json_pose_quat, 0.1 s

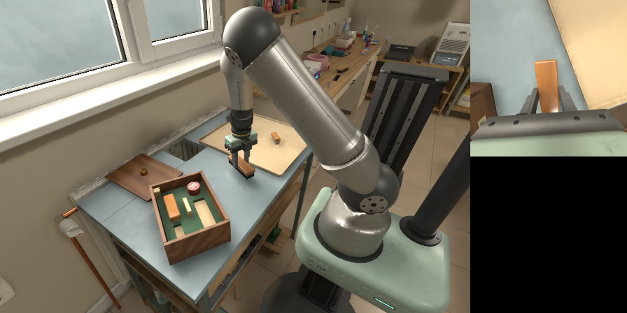R -88 -409 64, 0 0 -100, -93 37 0, 39. Base. Camera 515 -13 625, -66 -46 -60, -57 82 -1
{"arm": {"position": [-0.088, -0.409, 0.064], "rotation": [0.001, -0.561, 0.828, -0.002], "gripper": 0.039}, "base": [0.000, 0.000, 0.000]}

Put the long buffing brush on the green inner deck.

{"arm": {"position": [-0.052, -0.404, 0.093], "rotation": [0.001, -0.550, 0.835, -0.002], "gripper": 0.029}}
